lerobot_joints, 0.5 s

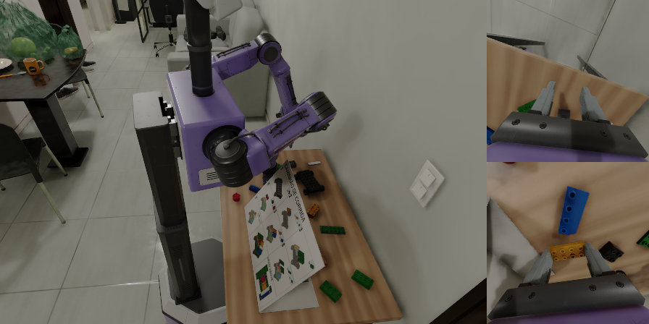R joints 107 -13 38 111 -89 -47 162, 320 -3 30, 16 -7 -99, 42 91 0, 63. L joints 116 -4 -4 94 20 -26 -97, 497 249 52, 0 0 -100, 100 -6 0, 48. Torso joints 804. Base. Camera -88 -759 934, 25 71 -66, 95 -31 3
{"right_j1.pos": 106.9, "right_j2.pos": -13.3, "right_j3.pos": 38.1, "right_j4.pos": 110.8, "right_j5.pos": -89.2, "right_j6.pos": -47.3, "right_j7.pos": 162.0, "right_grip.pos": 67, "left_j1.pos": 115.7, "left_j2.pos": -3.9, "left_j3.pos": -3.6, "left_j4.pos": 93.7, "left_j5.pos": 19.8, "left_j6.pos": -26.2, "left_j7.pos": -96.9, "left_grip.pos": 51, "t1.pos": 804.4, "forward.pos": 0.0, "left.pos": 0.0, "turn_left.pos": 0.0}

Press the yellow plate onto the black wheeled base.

{"right_j1.pos": 109.6, "right_j2.pos": -2.2, "right_j3.pos": 43.7, "right_j4.pos": 107.3, "right_j5.pos": -82.8, "right_j6.pos": -46.8, "right_j7.pos": 104.1, "right_grip.pos": 53, "left_j1.pos": 115.7, "left_j2.pos": -3.9, "left_j3.pos": -3.6, "left_j4.pos": 93.7, "left_j5.pos": 19.8, "left_j6.pos": -26.1, "left_j7.pos": -96.9, "left_grip.pos": 51, "t1.pos": 804.4, "forward.pos": 0.0, "left.pos": 0.0, "turn_left.pos": 0.0}
